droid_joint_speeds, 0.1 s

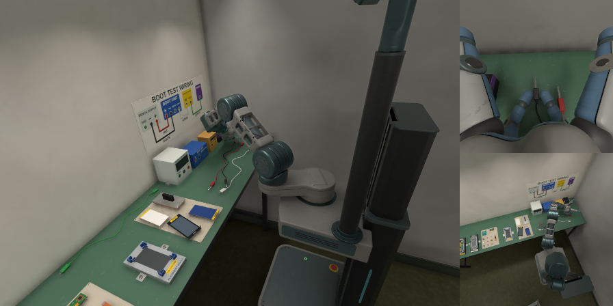R joints -24 49 47 84 48 15 173, 585 -373 50, 0 -79 -62, -71 44 -56, 131, tips 0 -126 136, 126 0 136, 0 24 157, -24 0 157. Torso joints 540. Base. Camera 6 752 635, 42 -76 -49, -89 -44 -9

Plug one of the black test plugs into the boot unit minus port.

[0.00, 0.00, 0.03, 0.00, -0.01, -0.02, 0.03, 0.18, 0.000, 0.000, 0.000, 0.000, 0.000, 0.000, 0.000, 0.000, 0.000, 0.000, 0.000, 0.000, 0.000, 0.000, 0.000, 0.00]
